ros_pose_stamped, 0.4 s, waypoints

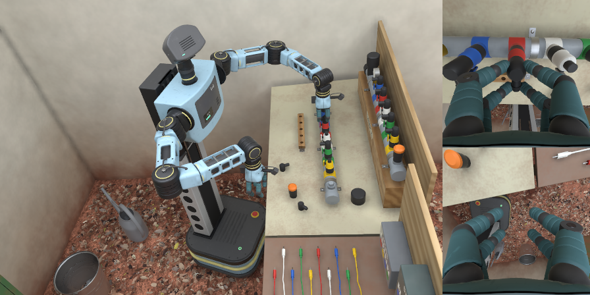R 407 -252 216, 0 0 -100, 12 -99 0, 35, tips 18 -25 131, 19 26 131, -19 25 131, -19 -25 131. L 528 265 163, -3 0 -100, 31 -95 -1, 15, tips 19 16 129, 19 -16 130, -19 -11 130, -19 11 130. Base. Camera 902 -1130 1380, -42 61 -67, 89 40 -20
right_pose: {position: {x: 0.4066, y: -0.2518, z: 0.2157}, orientation: {x: -0.998, y: -0.059, z: 0.001, w: 0.000}}
right_gripper: {position: 0.0346}
right_thumb: {thumb_x: 0.0182, thumb_y: -0.0253, thumb_z: 0.1309}
right_index: {index_x: 0.0186, index_y: 0.0255, index_z: 0.1309}
right_middle: {middle_x: -0.0186, middle_y: 0.0254, middle_z: 0.1309}
right_ring: {ring_x: -0.0186, ring_y: -0.0253, ring_z: 0.1310}
left_pose: {position: {x: 0.5277, y: 0.2653, z: 0.1628}, orientation: {x: -0.988, y: -0.155, z: 0.013, w: 0.001}}
left_gripper: {position: 0.0151}
left_thumb: {thumb_x: 0.0192, thumb_y: 0.0157, thumb_z: 0.1289}
left_index: {index_x: 0.0186, index_y: -0.0155, index_z: 0.1300}
left_middle: {middle_x: -0.0186, middle_y: -0.0114, middle_z: 0.1302}
left_ring: {ring_x: -0.0186, ring_y: 0.0115, ring_z: 0.1302}
base: {forward: 0.0000, left: 0.0000, turn_left: 0.000}

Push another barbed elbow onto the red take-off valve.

right_pose: {position: {x: 0.4059, y: -0.2518, z: 0.2160}, orientation: {x: -0.998, y: -0.059, z: 0.003, w: -0.001}}
right_thumb: {thumb_x: 0.0192, thumb_y: -0.0252, thumb_z: 0.1312}
right_index: {index_x: 0.0186, index_y: 0.0259, index_z: 0.1309}
right_middle: {middle_x: -0.0186, middle_y: 0.0250, middle_z: 0.1309}
right_ring: {ring_x: -0.0186, ring_y: -0.0261, ring_z: 0.1310}
left_pose: {position: {x: 0.5259, y: 0.2645, z: 0.1628}, orientation: {x: -0.988, y: -0.155, z: 0.011, w: 0.000}}
left_gripper: {position: 0.0198}
left_thumb: {thumb_x: 0.0189, thumb_y: 0.0192, thumb_z: 0.1290}
left_index: {index_x: 0.0186, index_y: -0.0191, index_z: 0.1301}
left_middle: {middle_x: -0.0186, middle_y: -0.0150, middle_z: 0.1305}
left_ring: {ring_x: -0.0186, ring_y: 0.0149, ring_z: 0.1305}
base: {forward: -0.0002, left: -0.0002, turn_left: 0.000}
